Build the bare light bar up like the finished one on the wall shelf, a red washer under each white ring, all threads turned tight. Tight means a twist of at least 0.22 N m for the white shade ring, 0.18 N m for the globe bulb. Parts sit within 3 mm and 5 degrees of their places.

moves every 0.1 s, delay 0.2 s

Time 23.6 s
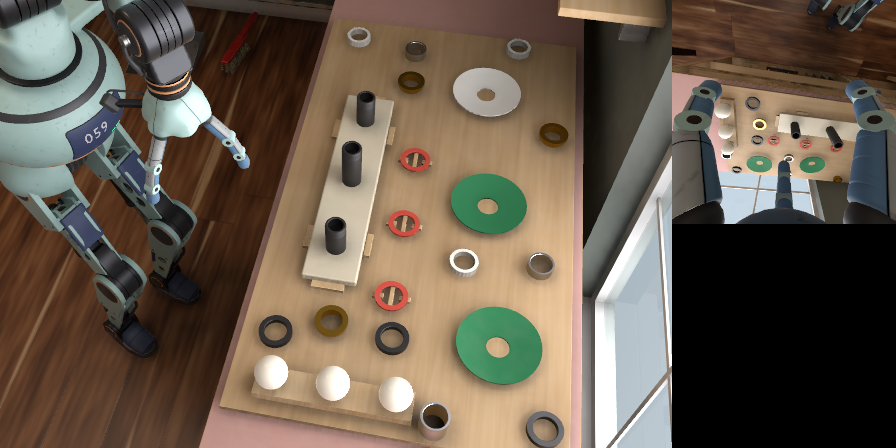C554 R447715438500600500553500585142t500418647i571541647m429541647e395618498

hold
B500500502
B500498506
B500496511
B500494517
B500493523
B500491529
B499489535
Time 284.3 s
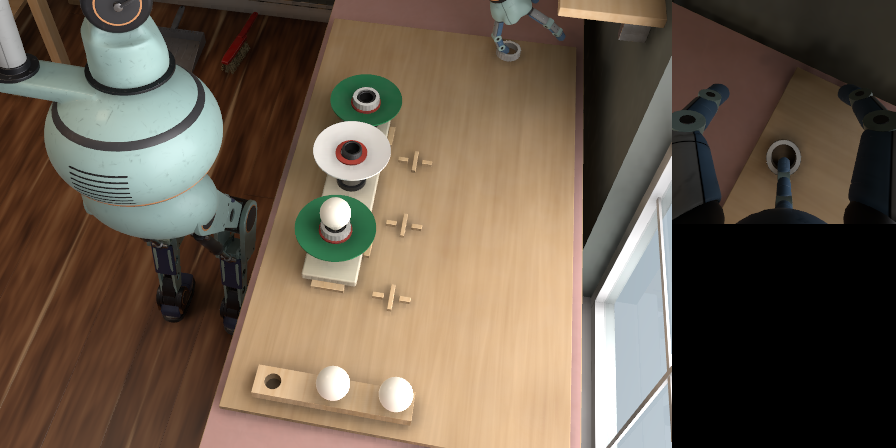C554 R609777583559579517486530406131t500426647i563537646m436537646e496689554

R475503495498500507500
R476503494498500507500
R476503494498500507500
R480503495498500505500
R485501497499500504500t500506499i494497500m506497500
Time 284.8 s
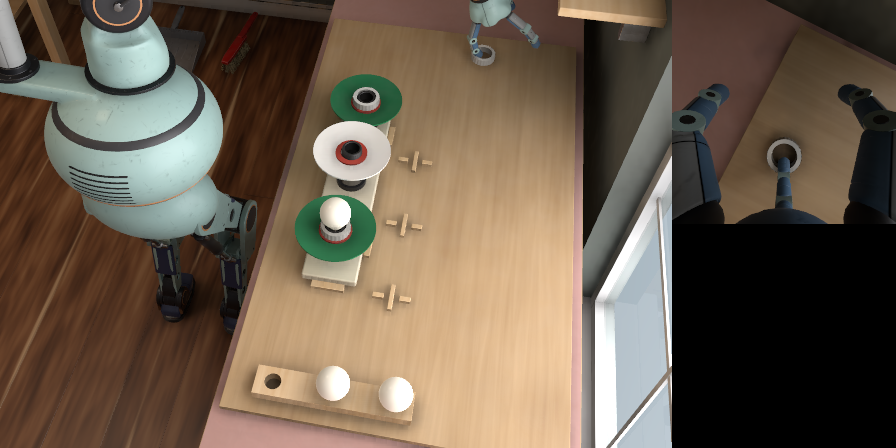C554 R595779580549586514483525405131t500426647i563537646m436537646e493677555

R492495498499500503500t500512499i489494500m511494500
R496490499499500503500t500511500i489494500m511494500
R493493498498500509500t500508500i489494500m511494500
R487499496496501517500t500505500i489494500m511494500
R482505494493502523500t500504500i489494500m511494500
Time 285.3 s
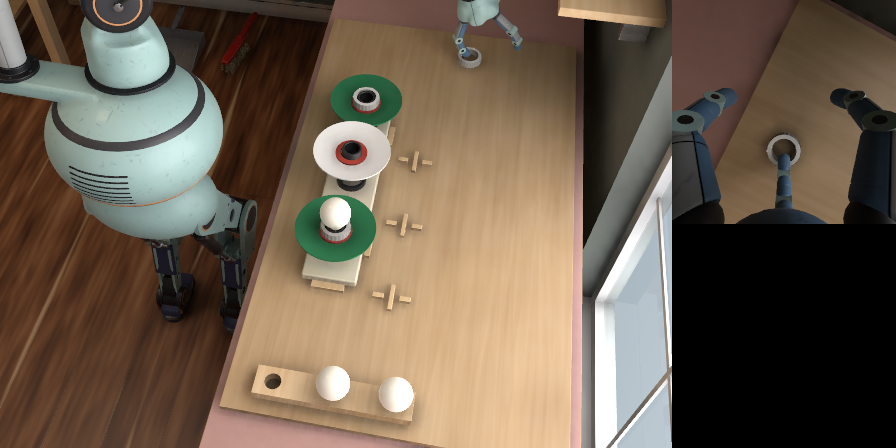C554 R588778579543589512481522404114t500434646i556533647m443533646e491672555

R479506493492502526500t500506500i490494500m511494500
R482504494494501522500t500508500i496497500m504497500
R488503496496501515500t500509500i496497500m504497500
R494502498t500509500
Rt500499500i498499500m502499500
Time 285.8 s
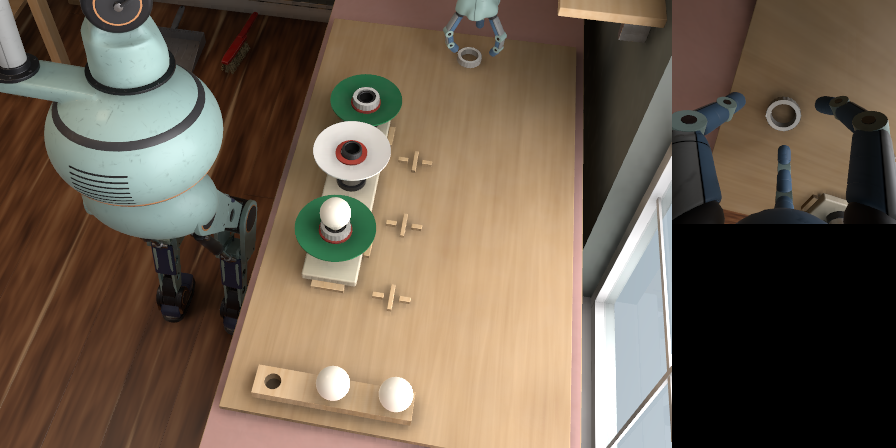C554 R578779576510600502474505404085t500444647i541524646m459524646e495684554

Rt500507499i488493498m512493498
Rt500504500i499500500m501500500
R500501500500500501500t500509499i491495498m509495498
R500505501t500501500i505503501m495503501
R501510501
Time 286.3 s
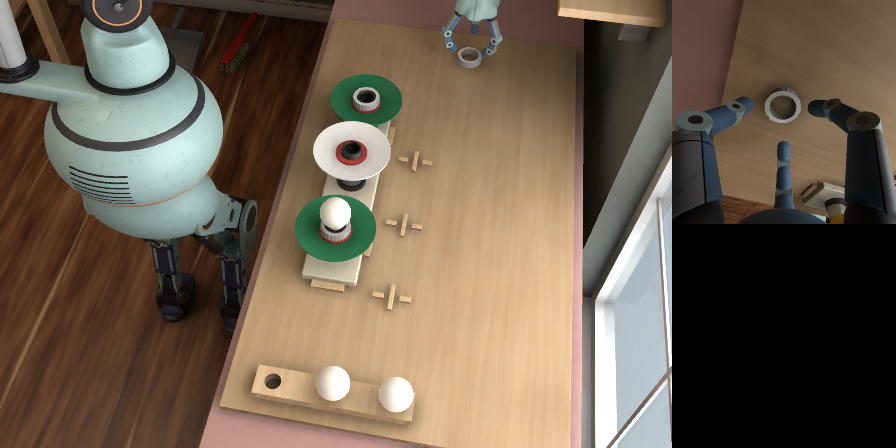C554 R576779575501600500473500404065t500455646i533519646m467519646e496689554

R501516501
R501519500
R500516500
R500510501
hold
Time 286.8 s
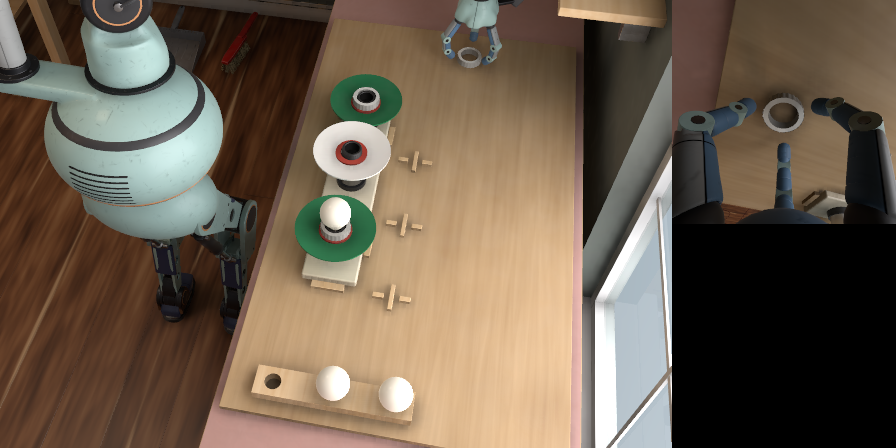C554 R576784575500600500473500404071t500456646i537522647m463522647e497695554

hold
Rt500506500i495497500m505497500
R500500499t500512500i490494500m510494500
Ri490494500m511494500
Rt500503500i495497499m505497499
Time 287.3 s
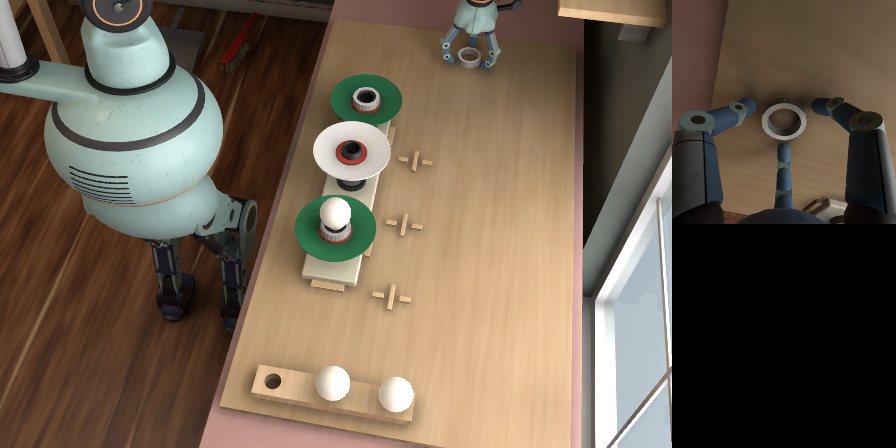C554 R576788575500600500473500404070t500457646i537522647m463521647e497697554

Rt500513496i482490493m518490493
Rt500523491i471483485m529483485
Rt500528488i467481481m533481481
Rt500526489i468482482m531482482
Rt500525490i470483484m529483484
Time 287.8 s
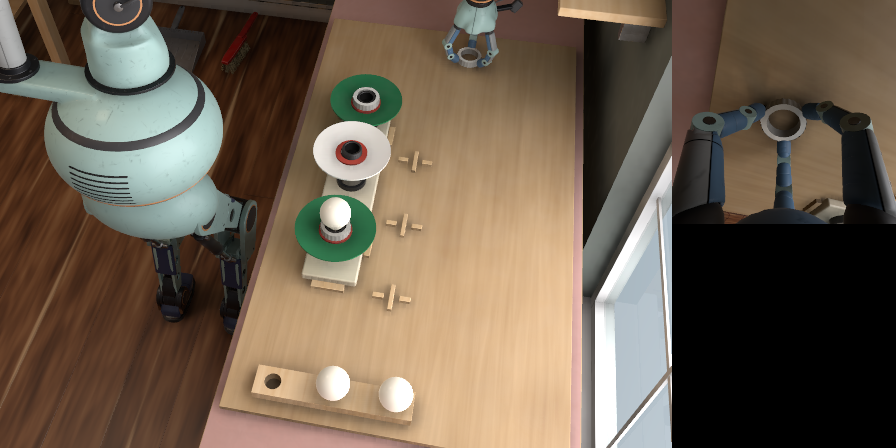C554 R576788575500600500473500404046t500468646i527515646m473515645e497697554

Rt500523491i471484485m528484485
Ri472484486m527484486
R500499500t500522492m526485487
R500493500t500521492i473485487
R499485499500498500500
R496473494500492500500
R491465488500484500500i474485487m525485488
R484468478500471500500t500520492
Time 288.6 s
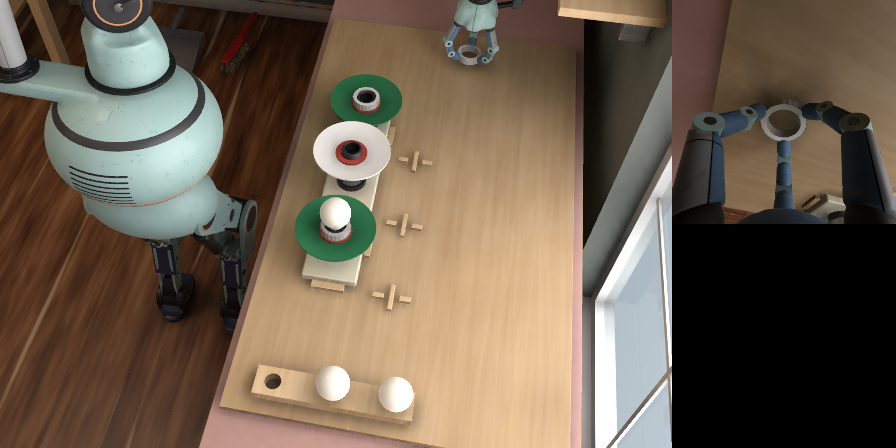C554 R576785575500600500474500403046t500469646i527515646m474515645e497694554

R478476470500459500500i474486488m525486488
R475484466500454500500
R475489466499453500500
R475491466499453501500
R475492466499454501500
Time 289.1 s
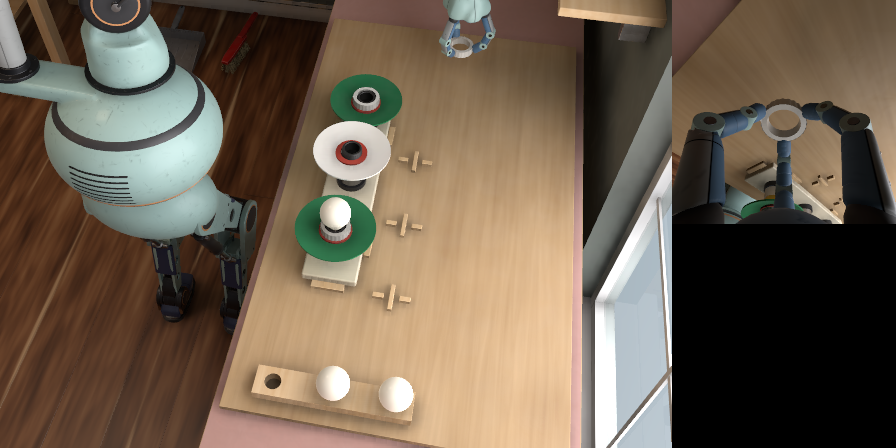C554 R567771563501600501532500405046t500469646i527515646m474515646e491667549

R474492465499453501500
R475491466499454500500
R475491467500453500500
R475492466500452501500
R475492466499453501500
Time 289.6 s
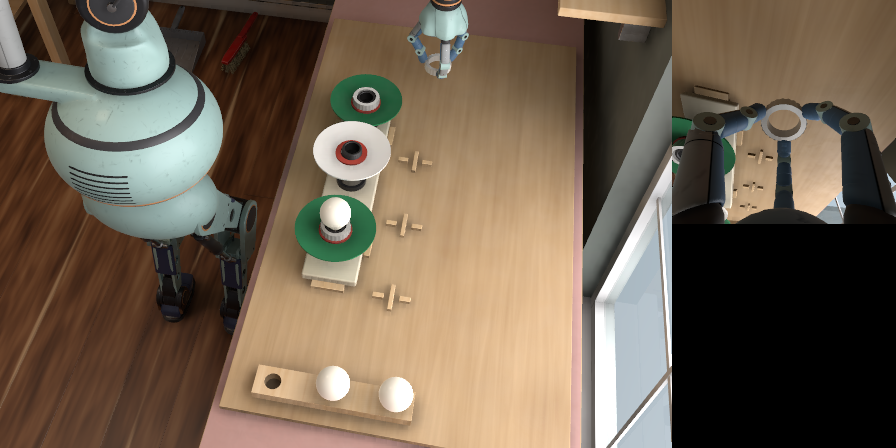C554 R553766544501600500593499463046t500469646i527515646m474515646e484650542

R475492466499454501500
R475491466499454500500
R475491467499454500500
R475491467499453501500
R475492466499453501500
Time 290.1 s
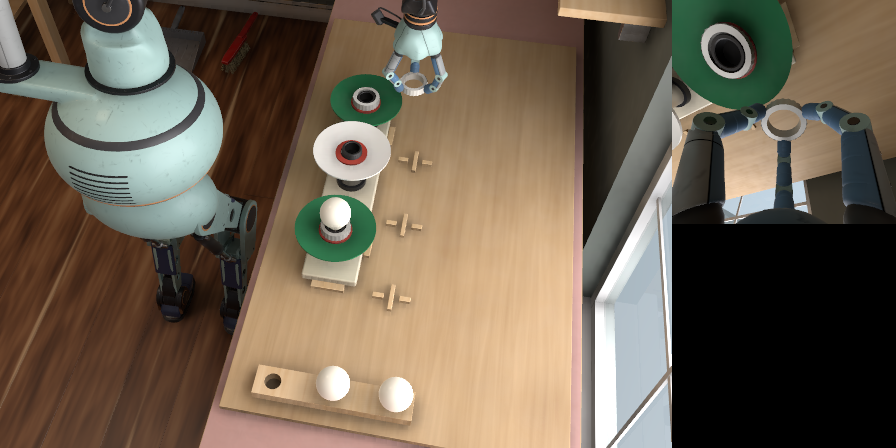C554 R539761525500600501587499549046t500469646i527515646m474515645e476639533

R475492466499453500500
R475491466499453500500
R475491466499453501500
R475492466499453501500
R475492466499453500500
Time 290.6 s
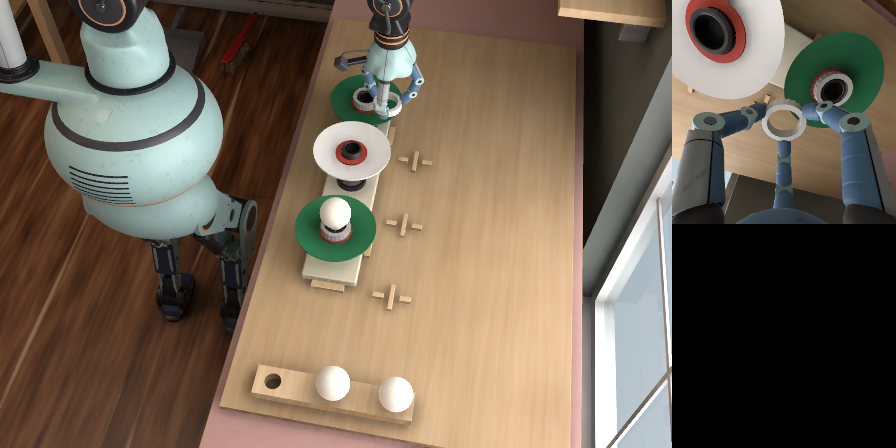C554 R525757507501600500518500598046t500469646i527516646m474515645e468630525

R476493468499455500500
R479498473499462501500
R484505478499470501500
R491510487500481501500
R497511495500492500500
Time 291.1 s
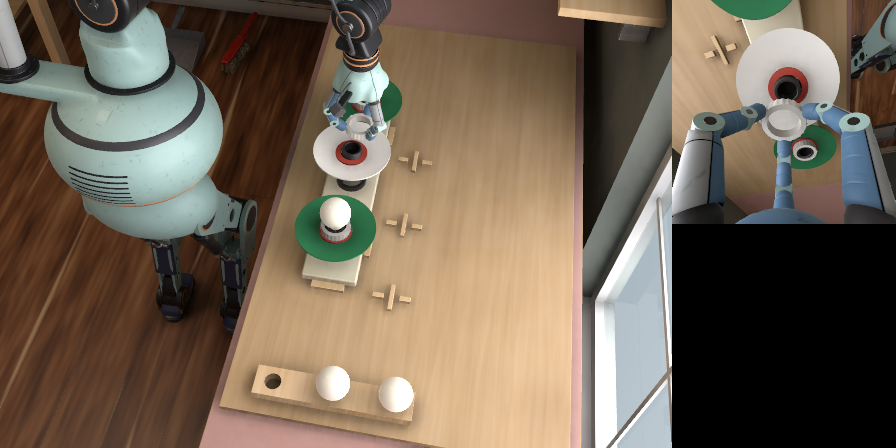C554 R512753490500600500440500580046t500469646i527516646m474515645e461625517

R499506499
R500502500
hold
hold
R500504500500501500500
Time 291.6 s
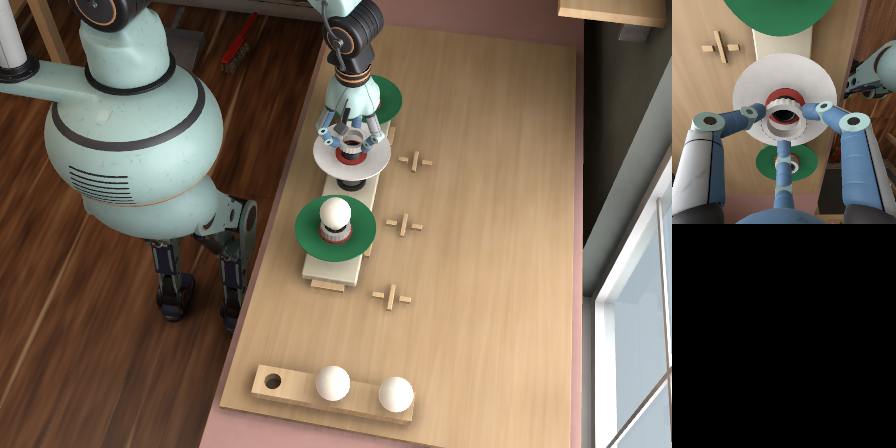C554 R509757486500600500427500568046t500469646i527516646m474515645e462627514

R500509500500502500500
R500510500
R500509500500502500500
R500505500500512500500
R500501500500526500500
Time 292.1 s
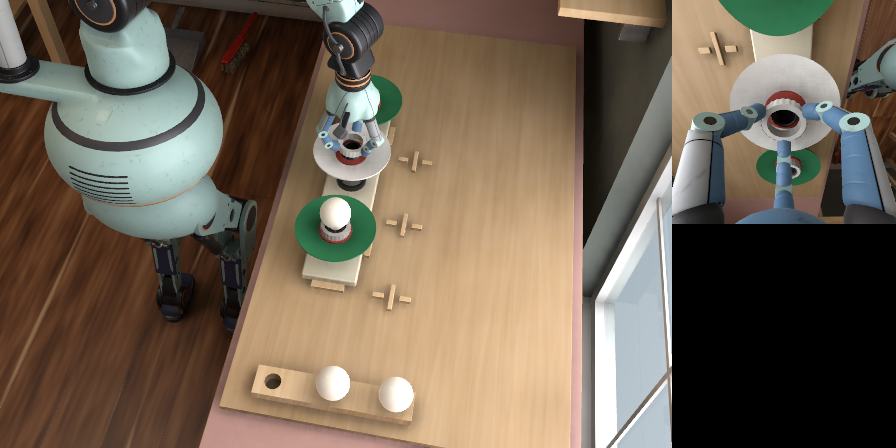C554 R509760486500600500428500570046t500469646i527516646m474515645e464628514

R500500500500541500500
R500500500500552500500t500519493i473486487m524484488
R500500500500557500500
R500500500501558500500
R500500500501558500500
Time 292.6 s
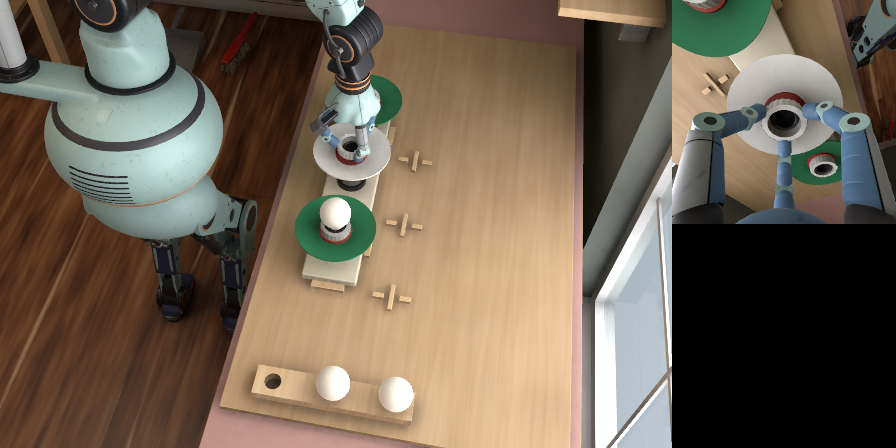C554 R509761486500600500468500595046t500469645i527516646m474516646e465629513

R500500500500559500500
R500500500500558500500
R500500500501557499500
R500500500501559499500
R500500500500558500500
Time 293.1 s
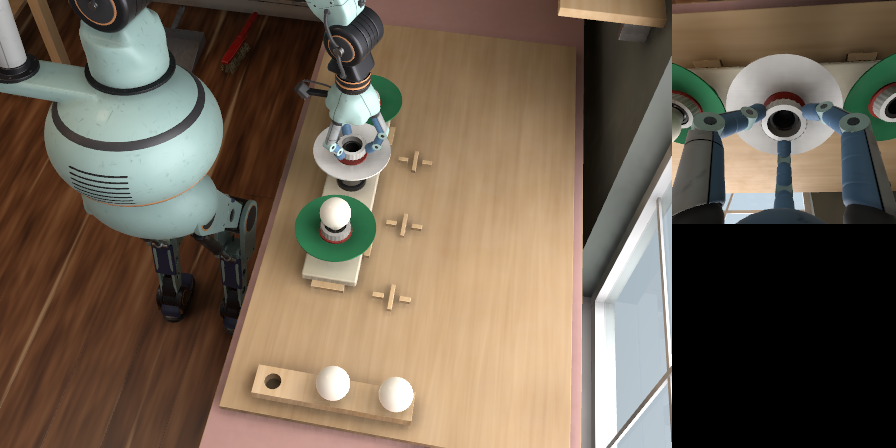C554 R509761486500600500576501565046t500469645i527516646m473516646e465629513

R501500500500559500500
R501500500501559499500i474486488
R500500500501558499500
R500500500500558500500
R500500500500559500500
